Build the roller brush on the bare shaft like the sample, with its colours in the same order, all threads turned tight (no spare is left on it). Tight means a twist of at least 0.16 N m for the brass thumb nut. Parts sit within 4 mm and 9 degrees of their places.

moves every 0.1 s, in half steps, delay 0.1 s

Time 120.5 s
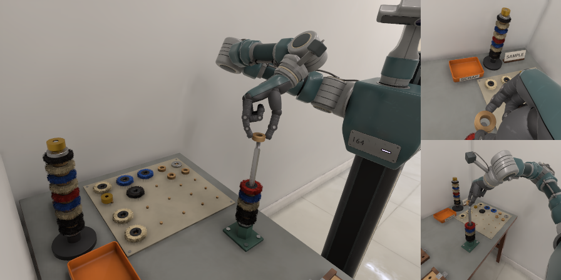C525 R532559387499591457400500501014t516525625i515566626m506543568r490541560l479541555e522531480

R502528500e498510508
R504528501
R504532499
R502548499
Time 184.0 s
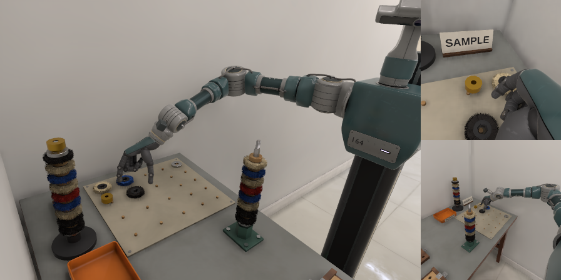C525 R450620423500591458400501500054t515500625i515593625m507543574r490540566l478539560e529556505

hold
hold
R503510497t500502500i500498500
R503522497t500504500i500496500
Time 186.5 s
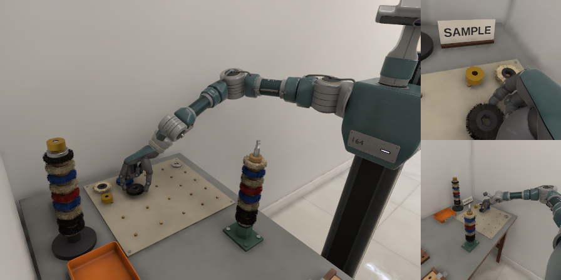C525 R450625423500591458400500501034t515513624i515580626m506544564r490541558l478541552e528559503

R533408485
R549408477r500502499
R565416471
R576424468500500500500
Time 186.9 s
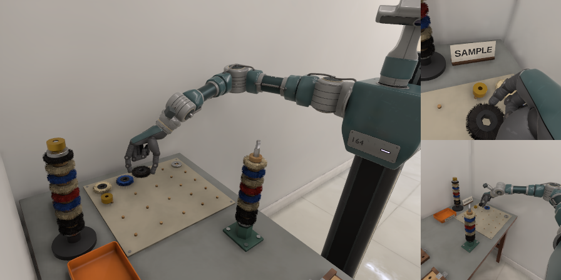C525 R458606420500591458400500501034t515513624i515580626m506544564r490542556l478542551e530554508

R581430465
R582430463e503482503
R582432463e500480500
R582432463e496482493
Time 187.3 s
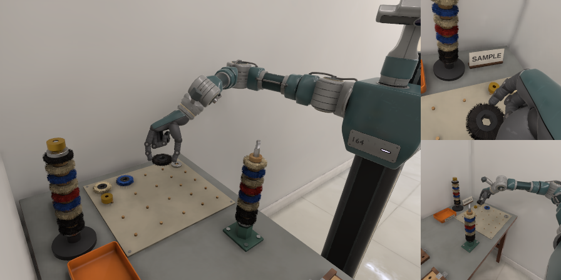C525 R475590412499591458400500501034t515513624i515580626m506544564r490543556l478542551e532551510

R582432463e493480488
R582430463e489478479
R582430463
R582432463
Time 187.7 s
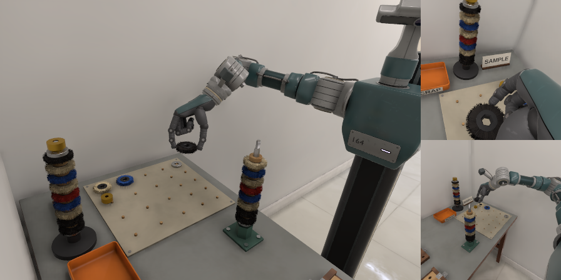C525 R490577406499591458400500501034t515513624i515580626m506544564r490543556l478542551e530546507

R582432463498500500500
R583434463
R588442460
R593454457
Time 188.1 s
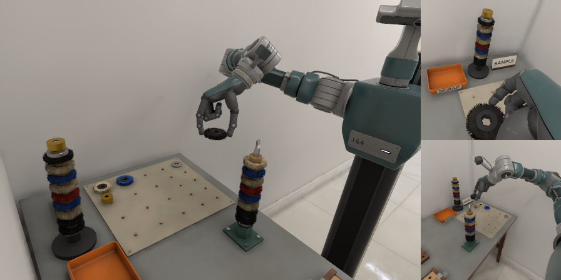C525 R510561397499590457400499502034t515513624i515580626m506544564r490543556l478542551e526540498

R593472459e488456439
R588490462
R569498470
R546502481
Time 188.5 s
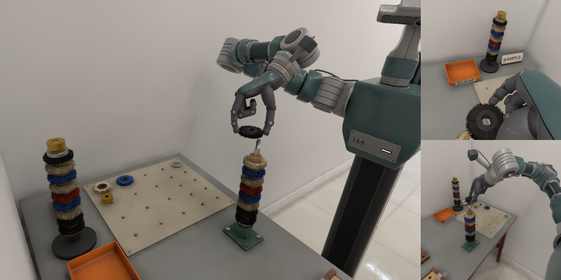C525 R529557388499590457400499501034t515513624i515580626m506544564r490543556l478542551e523531484

R523502491
R509500496
R504500499
hold
hold
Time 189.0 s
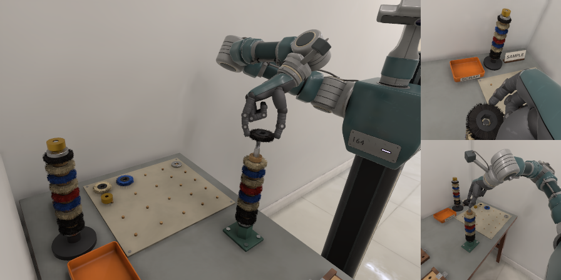C525 R533557386499590457400500501034t515513624i515580626m506544564r490543556l478542551e523529479

R496498499
R492500500
R496502501
R500506500
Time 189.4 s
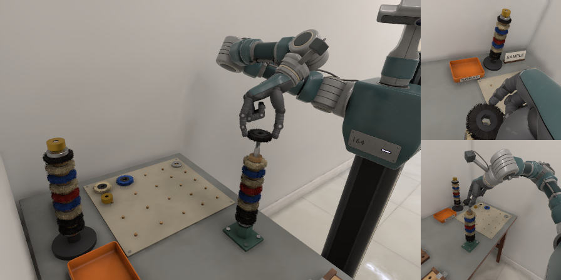C525 R532557386499590457400500501034t515513624i515580626m506544564r490543556l478542551e523529480

R504514499
R504522499
R502524500
R502524500
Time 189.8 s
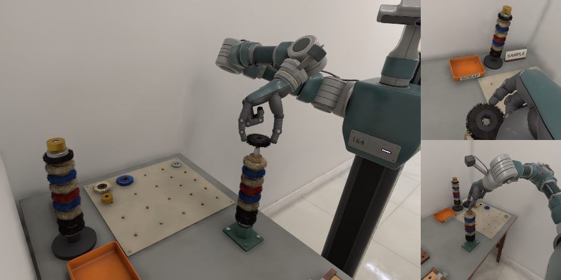C525 R532560386499590457400500501034t515513624i515580626m506544564r490543556l478542551e522531480

R504524501
R504524499
R502524499
R502522500
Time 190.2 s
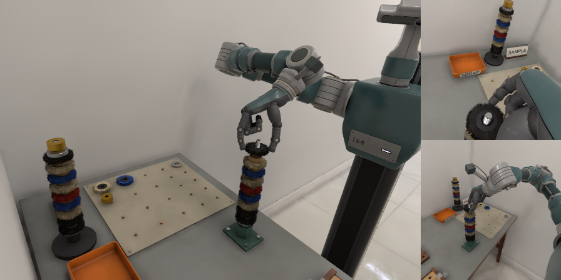C525 R532566386499590457400500501034t515513624i515580626m506544564r490543556l478542551e522533480

R504514501
hold
hold
hold
Rt499507500i501493500
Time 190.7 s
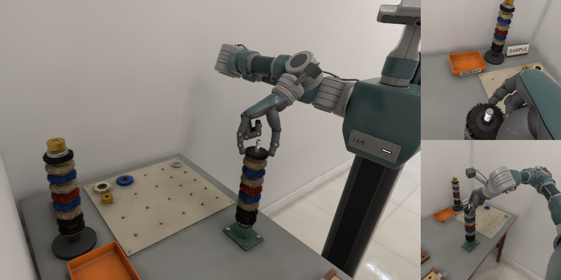C525 R532569386499590457400500501034t516513624i515580626m506544564r490543556l478542551e521535480

Rt499500501i500502501m500500502r500500501
Rt500490501i500514501m500499505r500499502l501499501
Rt500484500i500520499m500498507r500497504l501499504
Rt500480498i500520497m500499508r500497506l501497504
Ri500513497r500499507l500499504
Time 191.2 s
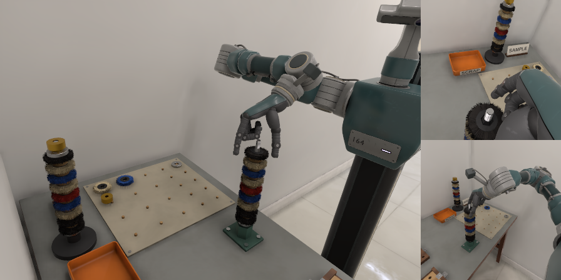C525 R532569386499590457400500501049t515504626i515593627m506543568r490542559l479541553e521535480

Rt500491498m500501503l500500503
Rr500500502l500500504
Rr500500501l500499502
Rr500500501l500500501
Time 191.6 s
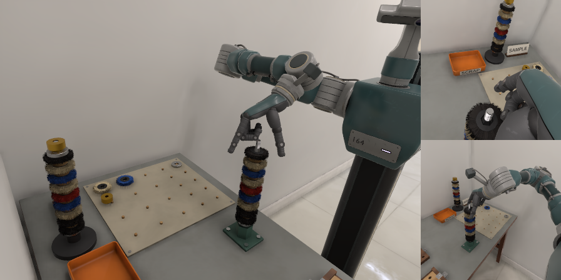C525 R532569386499590457400500501071t515489623i515606624m506543574r490540565l479539559e521535480

Rt500508501i500497501l500500501
R502498499t500514502i500491502
Rt500514499i500489501
Rt500512493i500488500
R502498500t500512486i500488492
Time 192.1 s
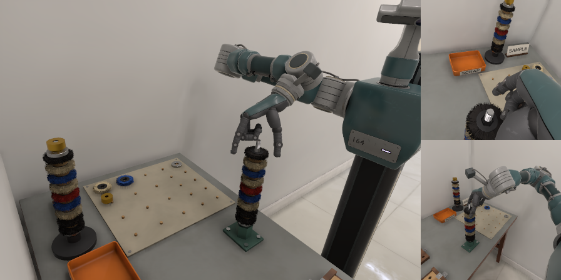C525 R532569386499590457400500501054t515501624i515597626m506543574r490540566l478539560e521535480

Rt500510485i500487485
R503496505t500504496i500492493
R503494519t500505498i501496499m500500498r500500498l501500498
R497492538t500500499i501499494m500500501r500500499l501500500
